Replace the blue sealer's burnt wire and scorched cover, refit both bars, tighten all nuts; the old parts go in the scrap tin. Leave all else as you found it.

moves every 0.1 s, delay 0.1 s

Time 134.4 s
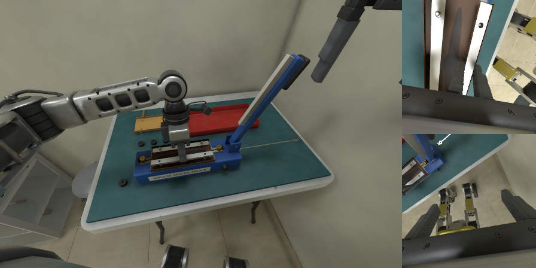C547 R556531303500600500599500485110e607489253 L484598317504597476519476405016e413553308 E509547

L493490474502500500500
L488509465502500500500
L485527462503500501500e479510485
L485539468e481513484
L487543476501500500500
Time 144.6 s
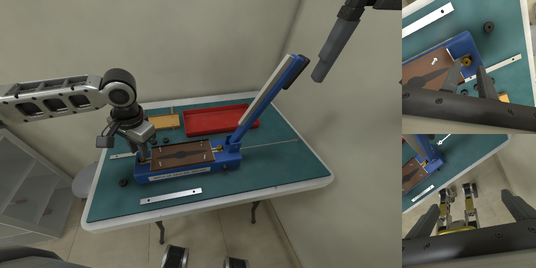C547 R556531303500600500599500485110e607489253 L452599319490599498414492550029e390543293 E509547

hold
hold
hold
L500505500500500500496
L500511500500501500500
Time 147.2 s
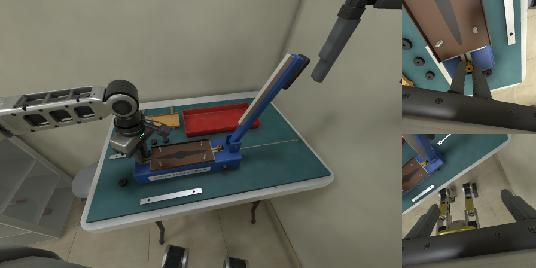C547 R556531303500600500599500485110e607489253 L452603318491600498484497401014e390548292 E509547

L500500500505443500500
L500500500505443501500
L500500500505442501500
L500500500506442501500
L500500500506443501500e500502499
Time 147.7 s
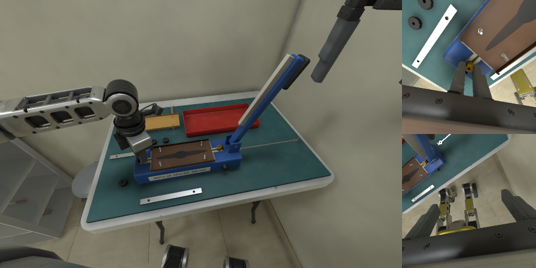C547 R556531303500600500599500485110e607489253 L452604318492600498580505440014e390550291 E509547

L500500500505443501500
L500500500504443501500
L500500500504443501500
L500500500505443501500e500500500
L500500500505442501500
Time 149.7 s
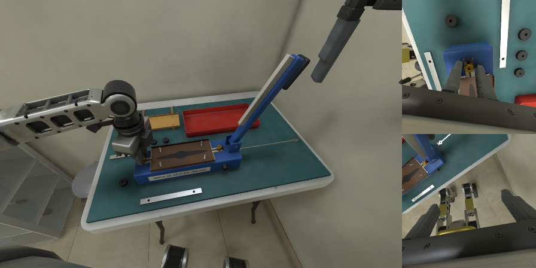C547 R556531303500600500599500485110e607489253 L452604318493600498532504595025e390553290 E509547

L500499500496557499500e498493501
L500500500497557499500
L500500500497557499500
L500500500496557500500
L500500501496557500500
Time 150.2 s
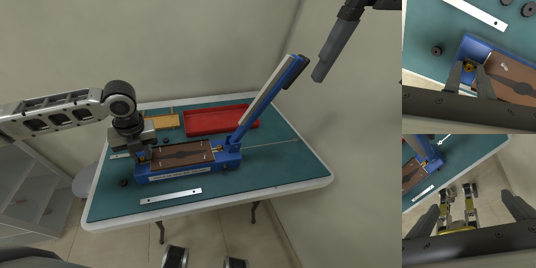C547 R556531303500600500599500485110e607489253 L452604318493600499598507517025e389550290 E509547

L500500501496556499500
L500500500496556499500e499494501
L500500499496557500500
L500500500496557500500
L500500500496557499500
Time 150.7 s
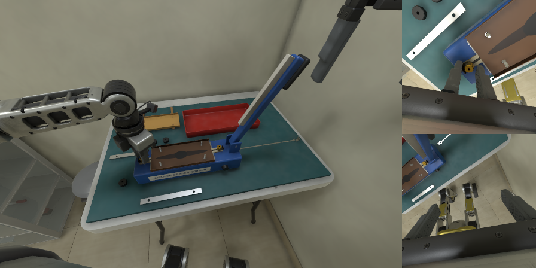C547 R556531303500600500599500485110e607489253 L452604318493600499570504429025e389548291 E509547

L500500500496557499500
L500500500496557499500
L500500500496557499500e500495501
L500500500497557499500
L500500500497557499500
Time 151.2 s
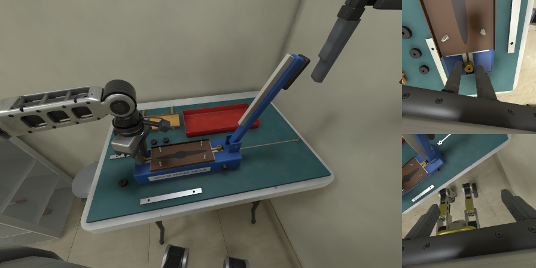C547 R556531303500600500599500485110e607489253 L452604318493600499461496408025e389547291 E509547

L500500500496557499500
L500500500496557500500
L500500500496557500500e500495502
L500500500496553499500
L500500500498533499500
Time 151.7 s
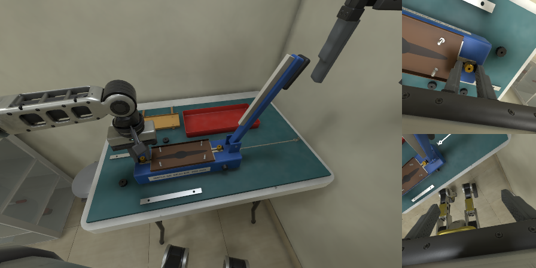C547 R556531303500600500599500485110e607489253 L452603318493600498401493490025e389545292 E509547

L500500500
hold
hold
L500500500500500500475
hold
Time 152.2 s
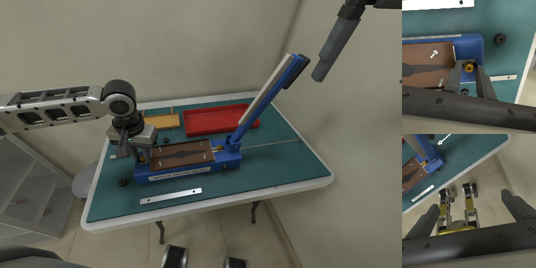C547 R556531303500600500599500485110e607489253 L452603318494600499401494509020e389545292 E509547

hold
hold
L500500500501487500500
L500500500502464500500
L500500500503449501500
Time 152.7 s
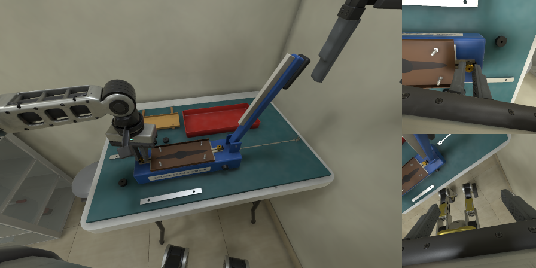C547 R556531303500600500599500485110e607489253 L452603318494600498401494484014e389545291 E509547

L500500500504444501500
L500500500504443501500e500499500
L500500500504443500500
L500500500504443500500
L500500500503443500500
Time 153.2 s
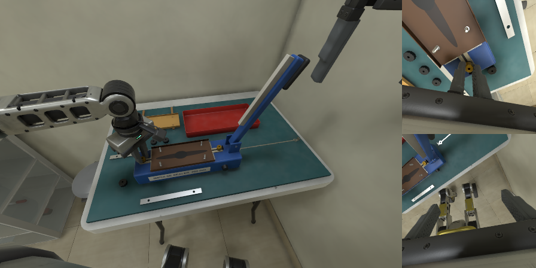C547 R556531303500600500599500485110e607489253 L452604318494600499466497406014e388546291 E509547

L500500500503443500500
L500500500503443500500
L500500500504443501500
L500500500503443501500
L500500500503443500500e501500500
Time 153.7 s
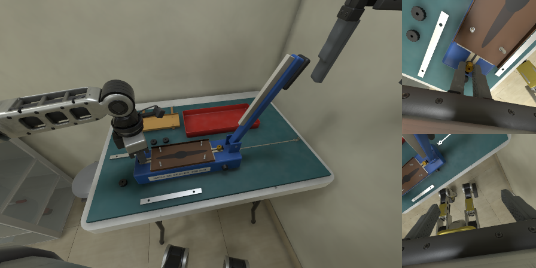C547 R556531303500600500599500485110e607489253 L452604318495600499566502425014e388549290 E509547

L500500500504443500500
L500500500504443501500
L500500500503443501500
L500500500502443500500
L500500500503443500500
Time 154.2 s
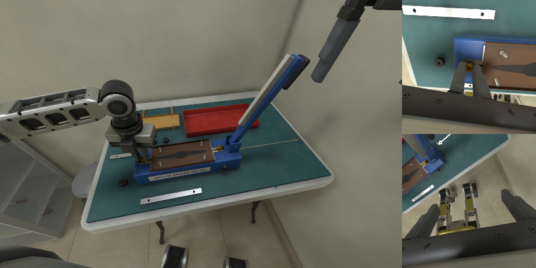C547 R556531303500600500599500485110e607489253 L452604318496600499597504522014e388550289 E509547

L500500500503443500500e500501499
L500500500502443500500
L500500500502443500500
L500500500503443500500
L500500500502456500500
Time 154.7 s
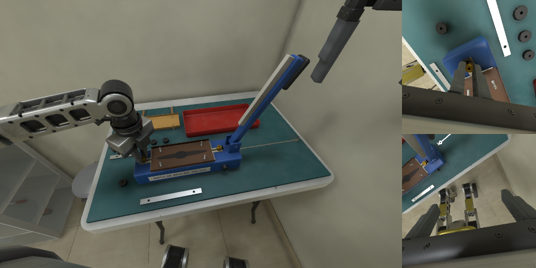C547 R556531303500600500599500485110e607489253 L452604318496600499527502596014e388552289 E509547

L500500500501479500500
hold
hold
L500500500500500500511
hold
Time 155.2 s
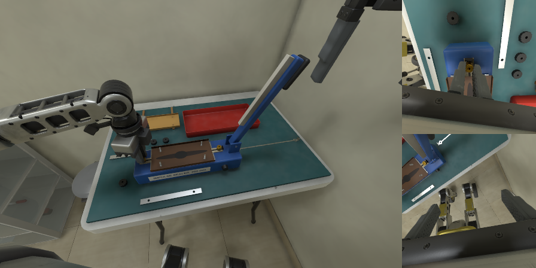C547 R556531303500600500599500485110e607489253 L452604318497600499509501600025e388553288 E509547

hold
hold
L500500500500504500500
L500500500500524500500
L500500500499545500500e500494502
L500500500498555500500
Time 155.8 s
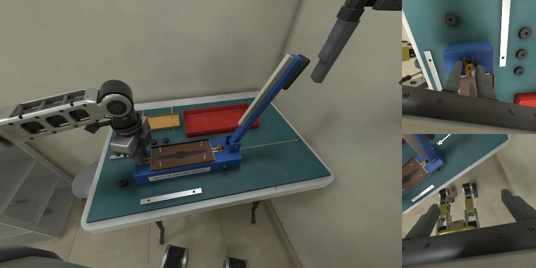C547 R556531303500600500599500485110e607489253 L452604318496600500533502595025e388552289 E509547

L500500501498557499500
L500500500498557499500
L499500500498557500500
L500500500498557500500
L500500500498556500500
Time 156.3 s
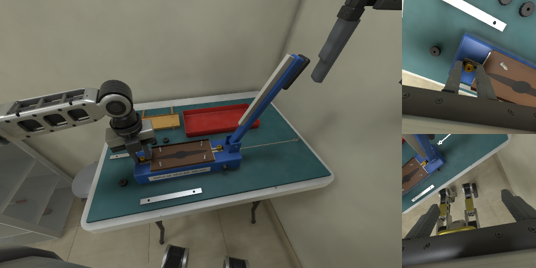C547 R556531303500600500599500485110e607489253 L452604318497600500598503517025e388550289 E509547

L500500500498557500500e500494502
L500500500498557500500
L500500500498557500500
L500500500498557500500
L500500500498557500500
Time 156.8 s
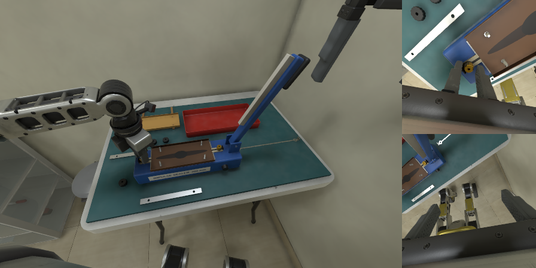C547 R556531303500600500599500485110e607489253 L452603318496600500562502422025e388548289 E509547

L500500500498557500500
L500500500498557500500
L500500500498557499500e500493501
L500500500498557499500
L500499500498557500500
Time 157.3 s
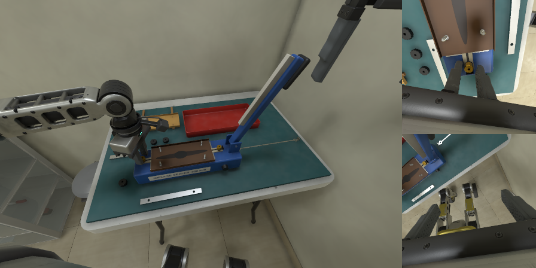C547 R556531303500600500599500485110e607489253 L452604318497600500461498408025e387546290 E509547

L500500500498557500500
L500500500498557500500
L500500500498557500500
L500500500498553500500
L500500500499533500500
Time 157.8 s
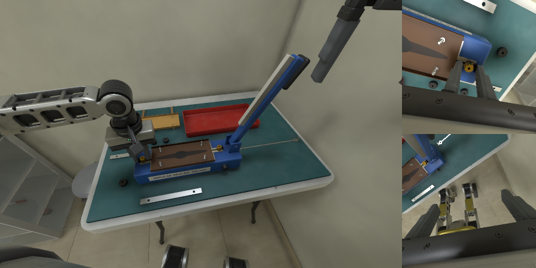C547 R556531303500600500599500485110e607489253 L452603318496600499401496489025e388545290 E509547

hold
L500500500500502499500
hold
hold
L500500500500499500475
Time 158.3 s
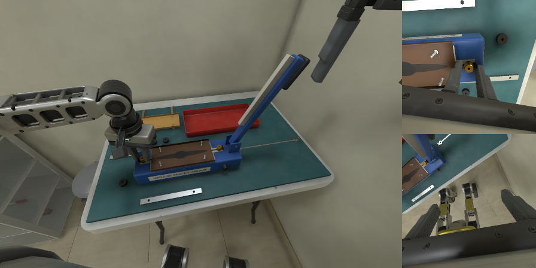C547 R556531303500600500599500485110e607489253 L452603318497600499400497509025e387545290 E509547

hold
hold
hold
L500500500500496501500
L500500500501477501500
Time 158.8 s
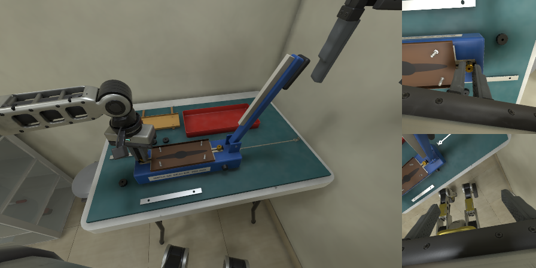C547 R556531303500600500599500485110e607489253 L452603318497600499400497506014e387545290 E509547

L500500500501455500500e500499500
L500500500502445500500
L500500500502443500500
L500500500502443500500
L500500500501443500500
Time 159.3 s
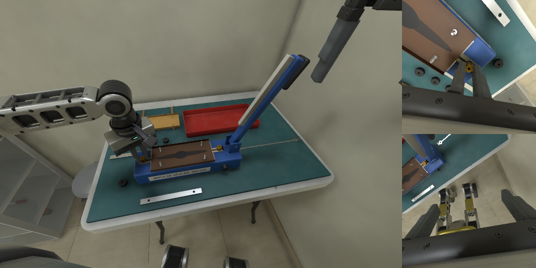C547 R556531303500600500599500485110e607489253 L452604318497600499430498428014e387546290 E509547

L500500500501443500500
L500500500502443500500e499500499
L500500500502443500500
L500500500502443500500
L500500500501443500500
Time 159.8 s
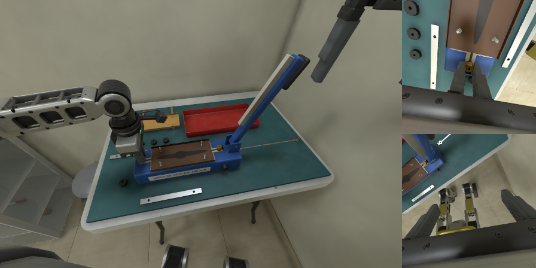C547 R556531303500600500599500485110e607489253 L452603318498600499539500408014e387547289 E509547

L500500500501443500500
L500500500501443500500
L500500500502443500500e501500500
L500500500502443500500
L500500500501443500500
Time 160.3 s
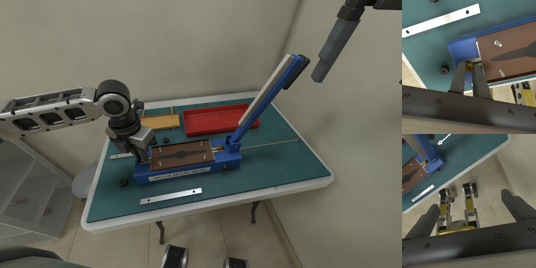C547 R556531303500600500599500485110e607489253 L452603318499600500600501490014e387549288 E509547

L500500500501443500500
L500500500501443500500
L500500500501443500500
L500500500500443499500e499499499
L500500500501443499500
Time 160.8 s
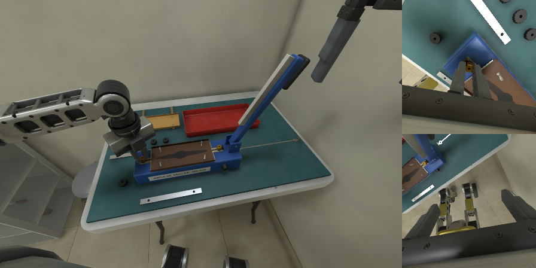C547 R556531303500600500599500485110e607489253 L452603318499600500556501583014e387550288 E509547

L500500500501447500500
L500500500500467500500
L500500500500488500500
hold
hold
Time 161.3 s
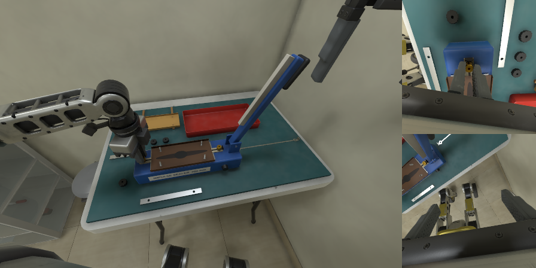C547 R556531303500600500599500485110e607489253 L452603318499600500508500600014e387551287 E509547

L500500500500500500511
hold
hold
hold
L500500500500504500500
L500500500500524500500
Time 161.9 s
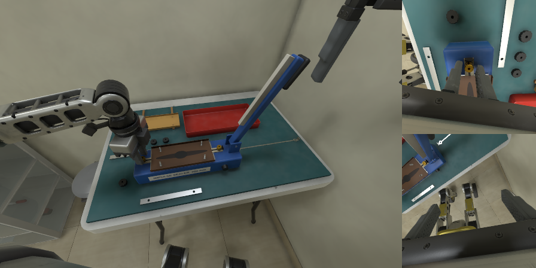C547 R556531303500600500599500485110e607489253 L452603318499600500509500600025e387551287 E509547

L500500501500545500500
L500500500500554500500
L500500500500556500500
L500500500499556500500
L500500500499556500500e499495501
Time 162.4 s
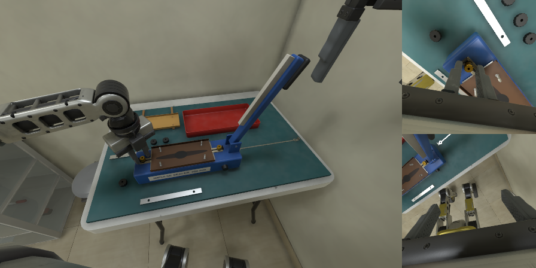C547 R556531303500600500599500485110e607489253 L452603318500600500582500558025e387550288 E509547

L500500500500556500500
L500500500500556500500
L500500500500556500500
L500500500500557500500
L500500500500557500500
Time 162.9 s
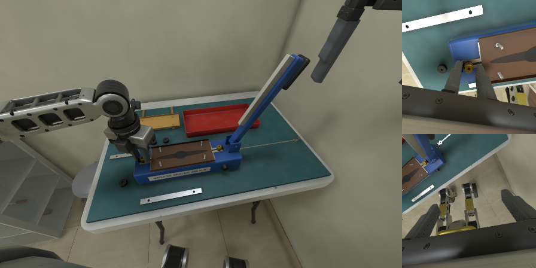C547 R556531303500600500599500485110e607489253 L452603318500600500590500457025e387549288 E509547

L500500500500556500500e499494501
L500500500500556500500
L500499500500556500500
L500500500500556500500
L500500500500556500500
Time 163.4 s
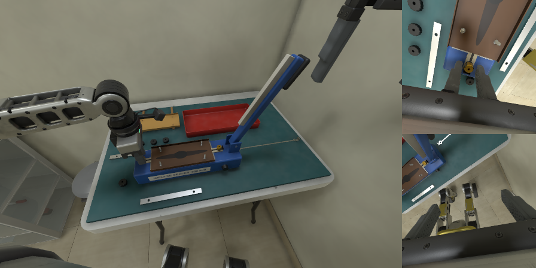C547 R556531303500600500599500485110e607489253 L452603318500600500507500400025e386547288 E509547

L500500500500556500500
L500500500500556500500
L499500500500556500500
L499500500500557501500e501495502
L500500500500557501500
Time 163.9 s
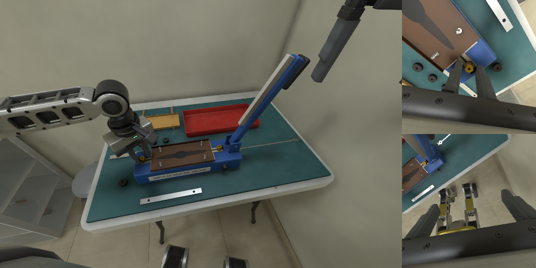C547 R556531303500600500599500485110e607489253 L452603318500600500417500445025e386546288 E509547

L501500500500556500500
L500500500499556500500
L500500500500556500500
L500500500500556500500
L500500500500552500500
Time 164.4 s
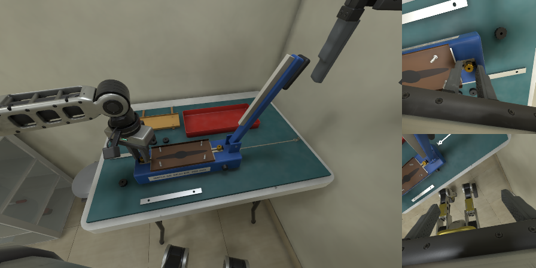C547 R556531303500600500599500485110e607489253 L452603318499600500411499545025e386545289 E509547

L500500500500533500500e500495501
L500500500500512500500
hold
hold
L500500500500500500475
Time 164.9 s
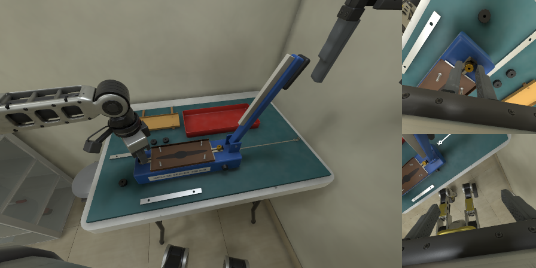C547 R556531303500600500599500485110e607489253 L452603318499600500436499577025e386543289 E509547

hold
hold
hold
L500500500500496500500
L500500500500476499500
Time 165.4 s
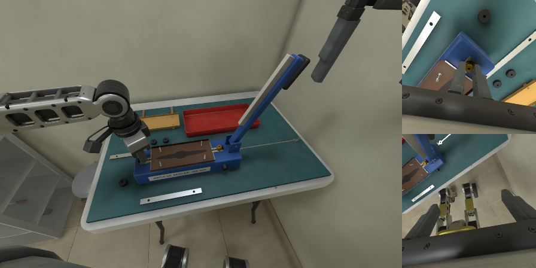C547 R556531303500600500599500485110e607489253 L452603318499600500434499575014e386544289 E509547

L500500500500455499500
L500500500500446499500
L500500500500444500500
L500500500500444500500
L500500500500444500500
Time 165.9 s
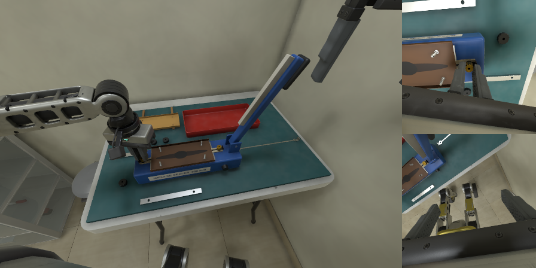C547 R556531303500600500599500485110e607489253 L452603318500600500401500490014e386545288 E509547

L500500500500444500500e500500500
L500500500500444500500
L500500500500443500500
L500500500500443500500
L500500500500444500500
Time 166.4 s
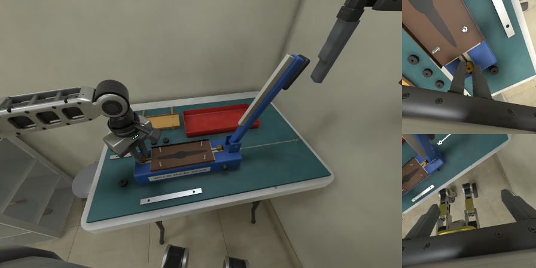C547 R556531303500600500599500485110e607489253 L452603318500600500460500408014e386547288 E509547

L500500500500444500500
L500500500500444500500e500500500
L500500500500444500500
L500500500500443500500
L500500500500443500500
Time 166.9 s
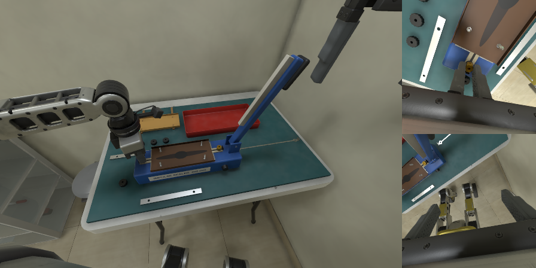C547 R556531303500600500599500485110e607489253 L452603318500600500561500420014e386548288 E509547

L500500501500444500500
L500500501500444500500e500501500
L500500501500444500500
L500500500500444500500
L500500500500444500500
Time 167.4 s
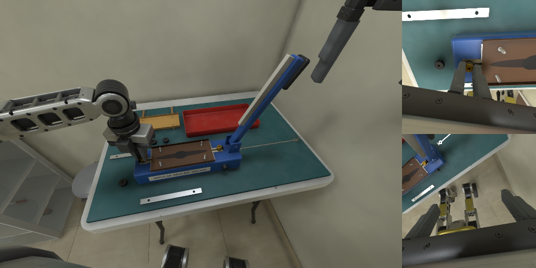C547 R556531303500600500599500485110e607489253 L452603318500600500599500513014e386549288 E509547

L500500501500443500500
L500499501500443500500e500500500
L500499501500444501500
L500499500500444501500
L500499500501448500500
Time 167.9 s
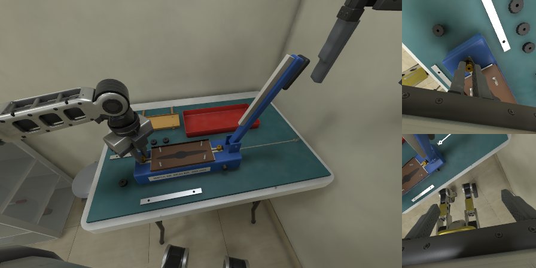C547 R556531303500600500599500485110e607489253 L452603318500600499537501593014e387551288 E509547

L500500500501467500500
L500500500500488500500
hold
hold
L500494500
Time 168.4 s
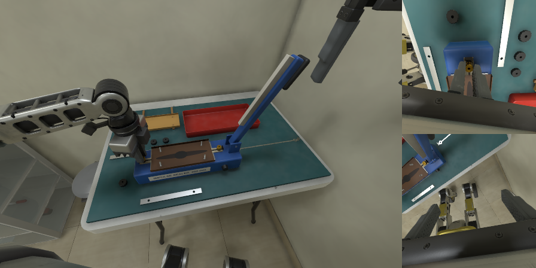C547 R556531303500600500599500485110e607489253 L452603318500600500508500600014e387551287 E509547

L499488500500503500500
L494487500500515500500
L489489500500529500500
L485495500500541500500
L483500500500550500500
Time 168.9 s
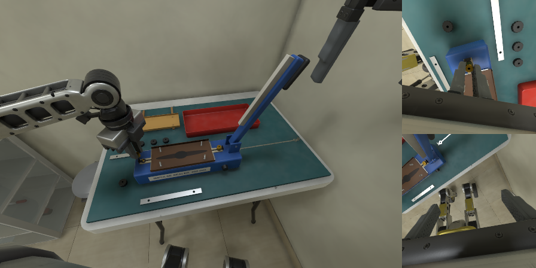C547 R556531303500600500599500485110e607489253 L449598318500600500538500593014e385549286 E509547

L481504500500554500500
L481506501500554500500e489490486
L482508501500554501500
L483510501500554501500
L484515501500554500500
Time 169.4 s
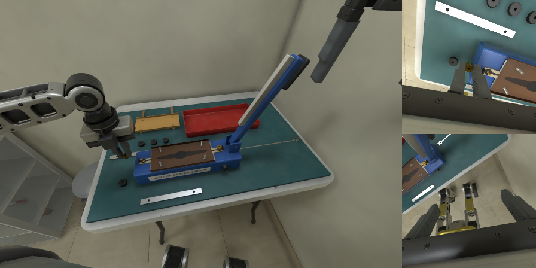C547 R556531303500600500599500485110e607489253 L438601319500600500600500508014e379544277 E509547

L486518502500554500500
L487523501500552500500
L489526501500546500500
L493529501500531500500
L497529501500516500500
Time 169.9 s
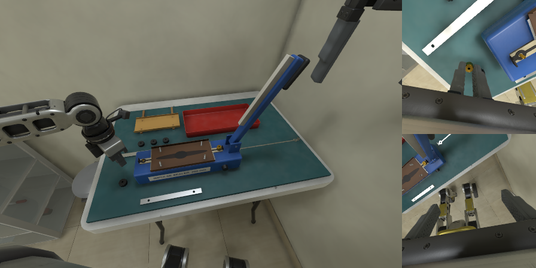C547 R556531303500600500599500485110e607489253 L432614319500600500572500430014e377546274 E509547

L499523501500506501500
L500515500
L500508499
hold
hold
